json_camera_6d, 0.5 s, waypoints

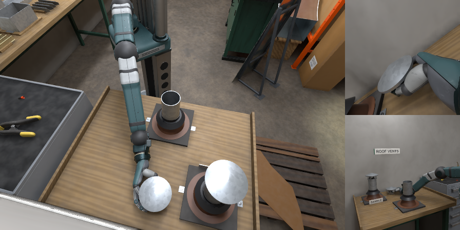R -59 293 644, 74 64 -22, -66 64 -39, 76, tips 19 10 124, 23 96 127, 4 107 125. Base. Camera 729, 1 -57 -82
{"arm": {"position": [-0.059, 0.293, 0.644], "rotation": [0.112, -0.434, -0.894, -0.664, 0.636, -0.392], "gripper": 0.076, "thumb": [0.019, 0.010, 0.124], "index": [0.023, 0.096, 0.127], "middle": [0.004, 0.107, 0.125]}, "base": [0.000, 0.000, 0.000]}

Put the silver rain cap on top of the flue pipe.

{"arm": {"position": [-0.056, 0.254, 0.609], "rotation": [0.113, -0.435, -0.893, -0.658, 0.641, -0.396], "gripper": 0.061, "thumb": [0.020, 0.026, 0.124], "index": [0.023, 0.089, 0.128], "middle": [0.004, 0.106, 0.125]}, "base": [0.000, 0.000, 0.000]}
